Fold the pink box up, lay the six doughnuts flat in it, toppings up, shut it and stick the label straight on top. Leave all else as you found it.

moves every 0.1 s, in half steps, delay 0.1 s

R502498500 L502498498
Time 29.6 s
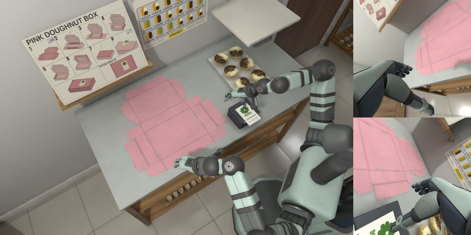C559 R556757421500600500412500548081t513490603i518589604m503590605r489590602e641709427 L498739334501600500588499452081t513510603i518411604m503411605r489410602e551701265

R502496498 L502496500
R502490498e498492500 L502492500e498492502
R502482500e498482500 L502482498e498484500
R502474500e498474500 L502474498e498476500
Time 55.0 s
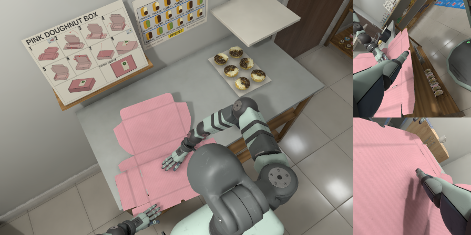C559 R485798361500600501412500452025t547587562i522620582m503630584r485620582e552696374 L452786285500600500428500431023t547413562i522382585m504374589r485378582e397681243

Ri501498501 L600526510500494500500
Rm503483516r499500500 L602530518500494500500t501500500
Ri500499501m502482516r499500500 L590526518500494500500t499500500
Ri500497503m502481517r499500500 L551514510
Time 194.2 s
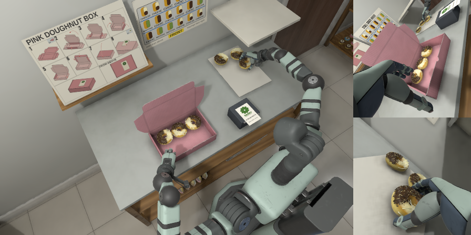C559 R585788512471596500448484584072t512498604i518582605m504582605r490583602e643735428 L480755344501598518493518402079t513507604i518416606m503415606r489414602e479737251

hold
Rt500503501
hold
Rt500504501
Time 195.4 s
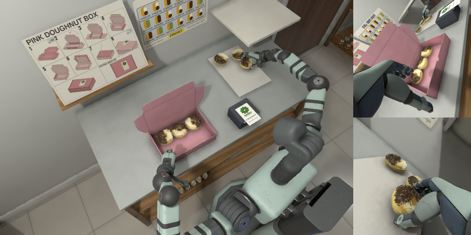C559 R588786510468595506449477583069t513500604i518582605m504582605r490582602e650736426 L480755344502598518493518402079t513507604i518416606m503415606r489414602e479737251

R564470454509500506500
R566464454505500503500
R562456452500498500500
R553454448498498498500
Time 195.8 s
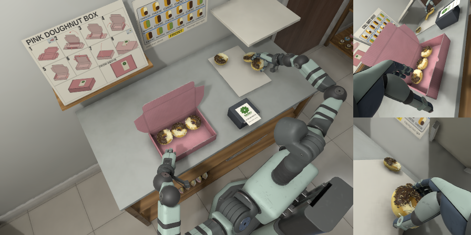C559 R602779501464592513450469581072t511497604i518582605m504581605r490580602e668745416 L480755344501598518493518402079t513507604i518416606m503415606r489414602e479737251

R521456445497496496500
R483458440497492495500
R452462434496488493500
R431468433497486495500
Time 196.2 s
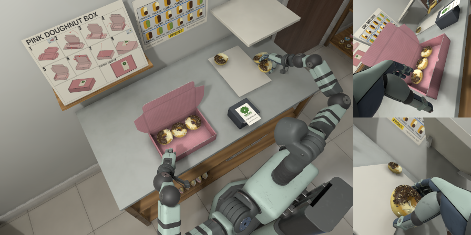C559 R607771489465593510447471579072t511497604i518582605m504581605r489580602e673751412 L480755344501598518493518402079t513507604i518416606m503415606r489414602e479737251

R422476430497486495500
R422486428497486495500
R422492428497486495500e482470512
R422492428497486496500
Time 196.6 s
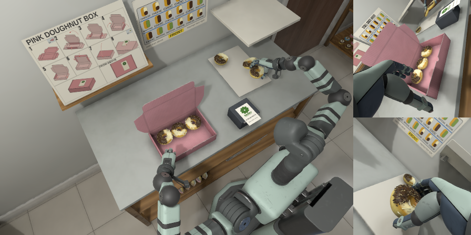C559 R590766474469595505437476574072t511497604i518582605m504581605r489580602e671744414 L480755344501598518493518402079t513507604i518416606m503415606r489414602e479737251

R422492428497486496500
R422490430497486496500
R424494428497486495500
R424494428497484495500
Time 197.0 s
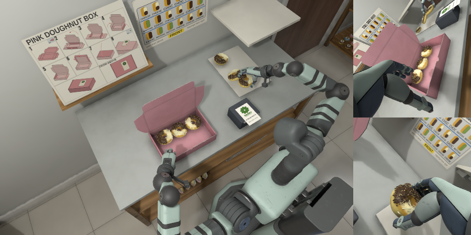C559 R573765459472596500429480568072t511497604i518582605m504581605r490580602e665735417 L480755344501598518493518402079t513507604i518416606m503415606r489414602e479737251

R422494430497484496500
R422498430497486496500
R424506430497486496500
R424514430497486496500
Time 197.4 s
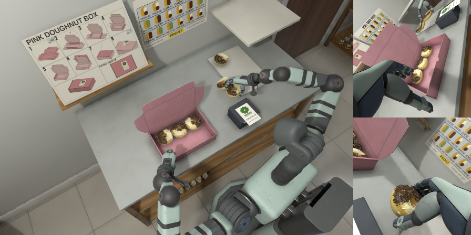C559 R555764443477597494421484559072t511497604i518582605m504581605r489580602e653723419 L480755344501598518493518402079t513507604i518416606m503415606r489414602e479737251

R426512430499482496500
R428504427501478496500
R429494425502474498500
R431488424504470497500
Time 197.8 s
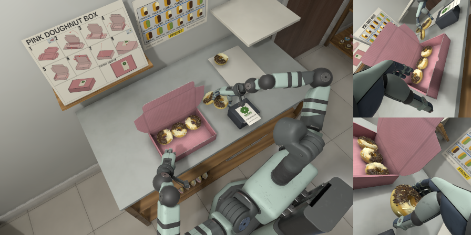C559 R536767425482598490412488546072t511497604i518582605m504581605r489581602e634712420 L480755344501598518493518402079t513507604i518416606m503415606r489414602e479737251

R435490424505470497500
R439496423508470498500
R446506425510468498500
R452516426514466497500e433494491
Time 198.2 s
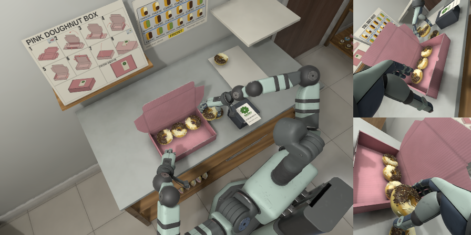C559 R523765411486599491404489527072t511497604i518582605m504581605r490581602e622707418 L480755344501598518493518402079t513507604i518416606m503415606r489414602e479737251

R454522428516466499500
R459520433514470499500
R477510458508482500500
R495502487
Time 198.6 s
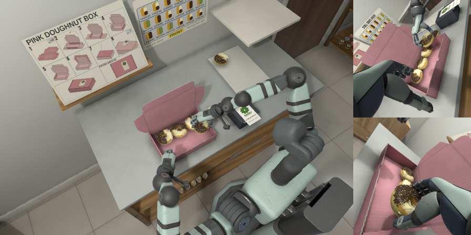C559 R513770395490599499401490501072t511497604i518582605m504581605r490581602e607705415 L480755344501598518493518402079t513507604i518416606m503415606r489414602e479737251

hold
hold
hold
hold
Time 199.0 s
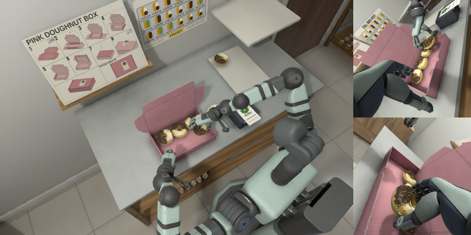C559 R512770394489599500401489498072t511497604i518582605m504581605r490581602e606705415 L480755344501598518493518402079t513507604i518416606m503415606r489414602e479737251

hold
hold
hold
R505530497
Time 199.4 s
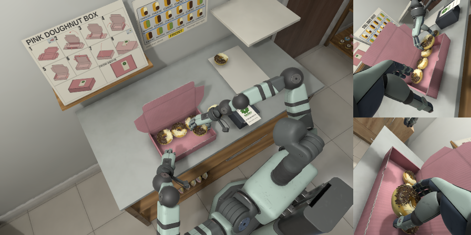C559 R512770393490599500401490498072t511497604i518582605m504582605r490581602e606705415 L480755344502598518493518402079t513507604i518416606m503415606r489414602e479737251

R507562492
R512566498
R517556503
R515544503
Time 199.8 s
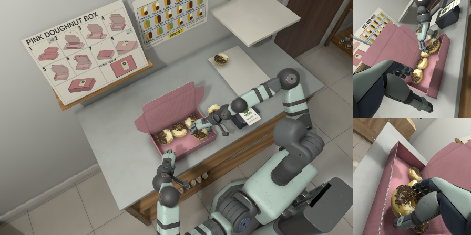C559 R513781393490599500401490498072t511497604i518582605m504582605r490580602e603709417 L480755344502598518493518402079t513507604i518416606m503415606r489414602e479737251

R511536502
R506524499
R505512495
R505504493
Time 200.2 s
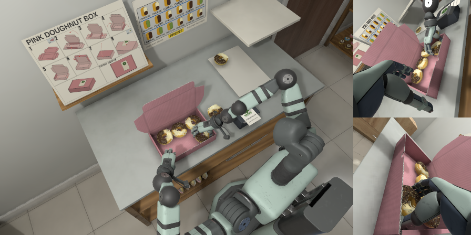C559 R515789393489599500401489499072t511497604i518582605m504582605r490580602e602713419 L480755344502598518493518402079t513507604i518416606m503415606r489414602e479737251

R507500492
hold
hold
hold
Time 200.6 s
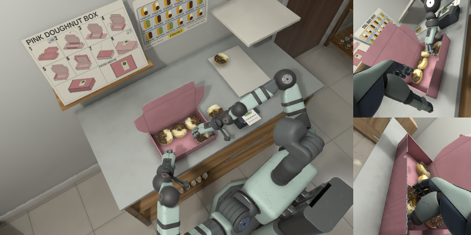C559 R515790392489599500401489499072t511497604i518582605m504582605r490580602e602713419 L480755344502598518493518402079t513507604i518416606m503415606r489414602e479737251

Rt502499501i500502501m500502501r500503500
Rt502495500i499504500m500506500r500507500
Rt502492498i499509498m499510499r500507500
Rt501491497i500510497m499511498r500508499
Rt501492497i500506498m500505499
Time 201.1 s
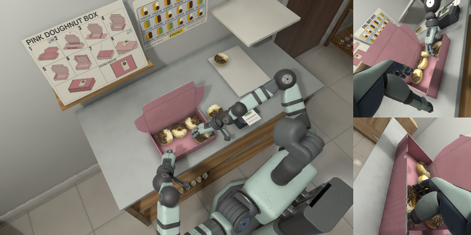C559 R515790392489599500401489499081t513491603i517590604m503590605r489587602e602713419 L480755344502598518493518402079t513507604i518416606m503415606r489414602e479737251

Rt500493498i500501500m501500500
R504480501i500499500m500498500e506496501
R508446500e521478494
R512422500t499499499i500499500e531466483
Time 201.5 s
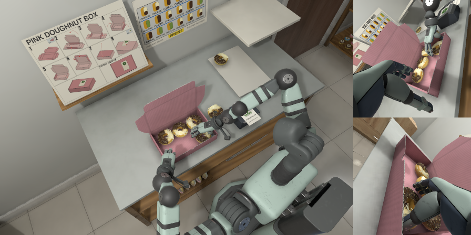C559 R515787392490599500401490499081t514484601i517592603m503592604r489592601e603713419 L480755344502598518493518402079t513507604i518416606m503415606r489414602e479737251

R512416500t499501500e533464481
R514430507500508500500t499502501e529470482
R517454521500522500500t499503501e523476485
R518470529500530502500
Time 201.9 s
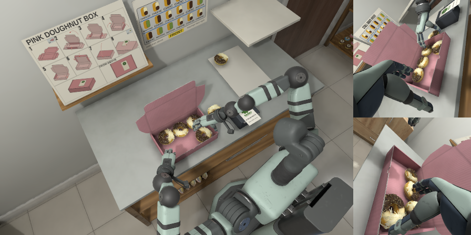C559 R518771393489599500401489503081t513485602i517591603m503592604r489592601e610705416 L480755344501598518493518402079t513507604i518416606m503415606r489414602e479737251

R519478533500532502500
R521484532502534502500
R521484532502536502500
R523486532500536502500
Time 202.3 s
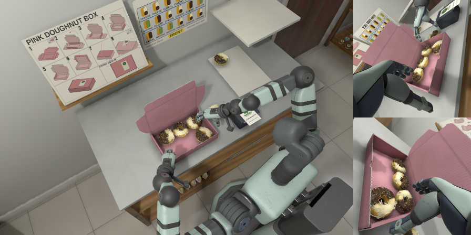C559 R522766400489599504405488528081t513487602i517591603m503592604r489592601e614701412 L480755344502598518493518402079t513507604i518416606m503415606r489414602e479737251

R525494530502536502500
R524500528505534503500
R526502525505534505500
R528506525503536505500
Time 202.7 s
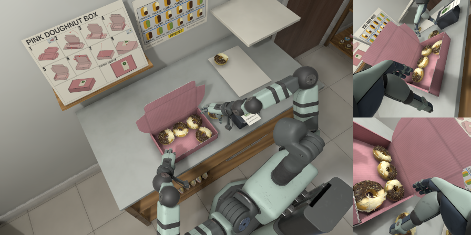C559 R527765408488599509418485555081t513487602i517591603m503592604r489592601e614696407 L480755344502598518493518402079t513507604i518416606m503415606r489414602e479737251

R527506523503536505500e483490485
R525506523505534505500
R526506525505534505500
R523510524505534505500
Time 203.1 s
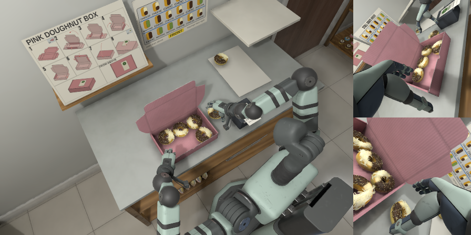C559 R532767413487598515434480572081t513487602i517591603m503592604r489592601e612694404 L480755344502598518493518402079t513507604i518416606m503415606r489414602e479737251

R521514522505534503500
R517522521507534503500
R511532516509534504500e434494457
R507538515509536504500e425496444
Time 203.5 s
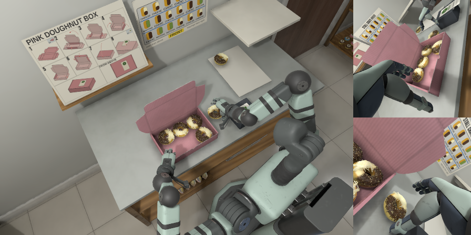C559 R536771418489597522455475586081t513487602i517591603m503592604r489592601e604692399 L480755344501598518493518402079t513507604i518416606m503415606r489414602e479737251

R507536515509536504500e423502443
R506528511507526505500e440506457
hold
R504502501500502500500
